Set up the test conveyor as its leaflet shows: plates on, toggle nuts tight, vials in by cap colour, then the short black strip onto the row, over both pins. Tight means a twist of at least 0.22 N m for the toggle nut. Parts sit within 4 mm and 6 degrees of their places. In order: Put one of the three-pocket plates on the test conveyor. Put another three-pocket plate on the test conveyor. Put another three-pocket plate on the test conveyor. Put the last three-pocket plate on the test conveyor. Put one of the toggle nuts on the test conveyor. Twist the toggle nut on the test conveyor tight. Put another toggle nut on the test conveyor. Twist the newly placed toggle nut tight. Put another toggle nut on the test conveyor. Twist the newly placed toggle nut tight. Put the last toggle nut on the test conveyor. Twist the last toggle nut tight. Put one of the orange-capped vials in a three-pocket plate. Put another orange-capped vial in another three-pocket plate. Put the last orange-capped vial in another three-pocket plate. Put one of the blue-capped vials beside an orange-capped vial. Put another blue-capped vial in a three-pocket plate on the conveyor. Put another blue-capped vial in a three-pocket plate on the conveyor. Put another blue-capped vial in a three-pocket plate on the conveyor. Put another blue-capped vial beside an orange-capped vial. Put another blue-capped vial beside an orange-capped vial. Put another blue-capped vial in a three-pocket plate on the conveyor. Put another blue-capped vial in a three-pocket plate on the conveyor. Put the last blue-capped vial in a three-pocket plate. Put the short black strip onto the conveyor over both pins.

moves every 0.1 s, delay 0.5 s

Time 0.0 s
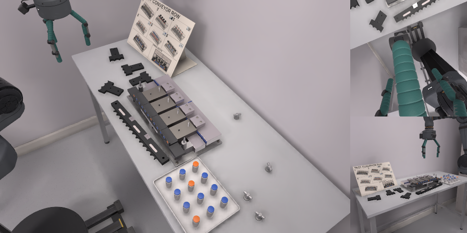C549 R406642451500600500580500440128e373575403

hold
B503499496
B510496485
B521491470
B532488456
B541486445
B549484435
B554485429
B557488426
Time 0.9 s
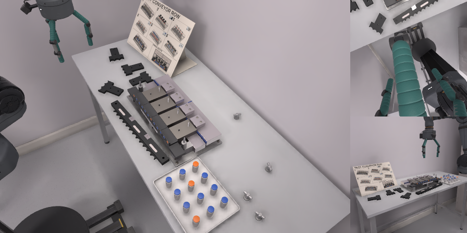C549 R414642450501600500578500437128e379575404

B556492427
B553495431
B548497438
B540500448
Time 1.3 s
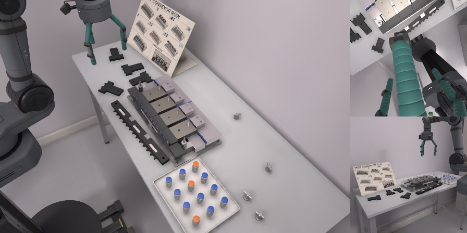C549 R449642445500600500565500424128e406575407

B530502460
B519502473
B508501488
hold
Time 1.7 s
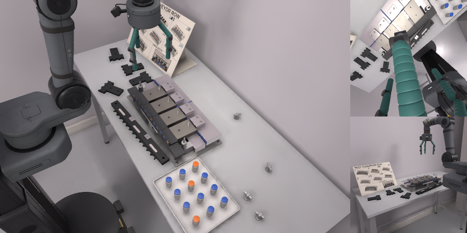C549 R485643437500600500548500412128e434575408

hold
hold
hold
hold
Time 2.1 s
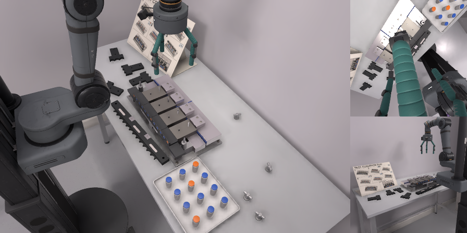C549 R498643432500600500540500408128e445575408

hold
hold
R500502500
R500508500e500507500
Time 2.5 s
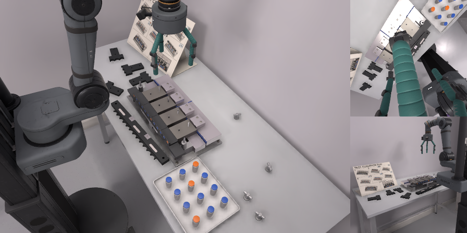C549 R497642432500600500540500408128e444575408

R500516500e500516500
R500522500e500521500
R500525500e499521500
R500524500e499520500
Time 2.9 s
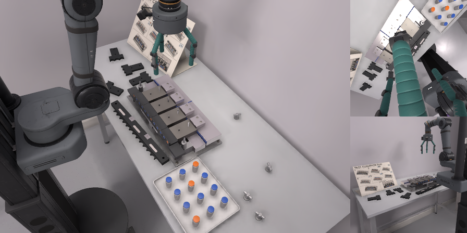C549 R497643432500600500540500408128e444575408

R500521500e500520500
R500519500e500520500
R500519500e500520500
R500515500e500520500
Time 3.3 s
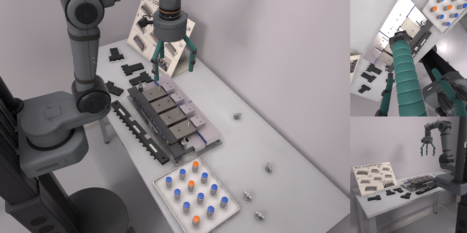C549 R497652432500600500540500408128e444583408

R500508500e501515500
R500502500
hold
hold
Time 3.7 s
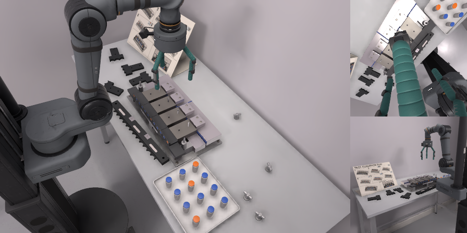C549 R497660432500600500540500408128e444591408

hold
R494504515500499500460
R487508531500497500460
R480512545500494500460
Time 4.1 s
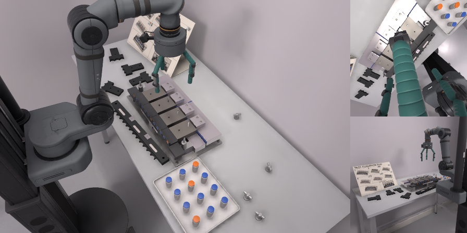C549 R497662432500600500540500408128e444595408

R478515550500492500460
R478518552500491500460
R478519553500490500460
R477520553501489500500
